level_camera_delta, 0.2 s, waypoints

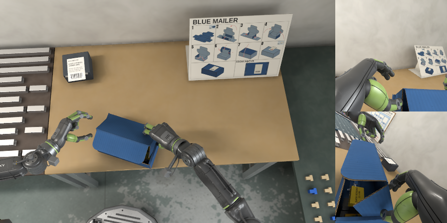R -61 1149 321, -34 91 23, -66 -40 64, 49, tips 15 14 124, 23 77 126, 6 80 125, -10 41 66, -22 39 59. L -298 1093 349, 75 59 30, 2 43 -90, 53, tips 15 -13 125, 23 -81 125, 7 -80 125, -10 -40 66, -22 -39 59. Base. Camera 1290, 0 94 35, 100 0 0

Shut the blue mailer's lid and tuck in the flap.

R500500499500499499499t500499500i501499499m500499500r500500500l501500499 L500498500500501500501t500499499i500500500m500500500r500500499l500500500 B500500500
